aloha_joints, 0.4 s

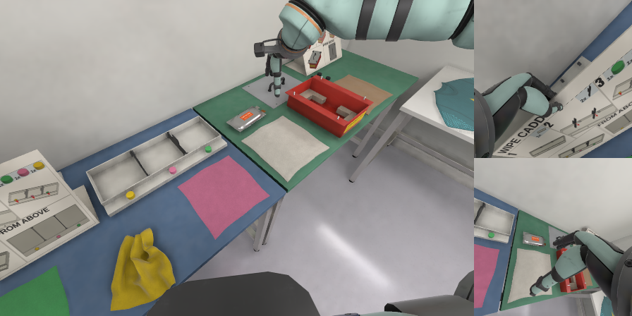R joints 104 58 -94 96 -123 73 -134, 555 -152 422, -1 0 -100, 100 0 -1, 81, tips 13 -10 103, 18 89 104, 3 89 105. L joints 24 63 16 53 75 -98 32, 405 693 260, -21 -15 -97, -79 -55 26, 0, tips 13 -32 104, 18 -43 106, 3 -44 106. Torso joints 407. Base. Camera 74 -6 714, 63 -7 -77, -11 -99 0
[0.427, 1.098, 0.274, 0.934, 1.309, -1.717, 0.559, 0.00, 0.013, -0.032, 0.104, 0.018, -0.043, 0.106, 0.003, -0.044, 0.106, 1.822, 1.015, -1.634, 1.681, -2.154, 1.271, -2.332, 1.00, 0.013, -0.010, 0.103, 0.018, 0.089, 0.104, 0.003, 0.089, 0.105, 0.407, 0.000, 0.000, 0.000]

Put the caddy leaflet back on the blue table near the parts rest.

[0.425, 1.098, 0.275, 0.936, 1.309, -1.717, 0.561, 0.07, 0.013, -0.027, 0.104, 0.018, -0.049, 0.106, 0.003, -0.049, 0.106, 1.822, 1.015, -1.634, 1.681, -2.154, 1.271, -2.332, 1.00, 0.013, -0.010, 0.103, 0.018, 0.089, 0.104, 0.003, 0.089, 0.105, 0.407, 0.000, 0.000, 0.000]
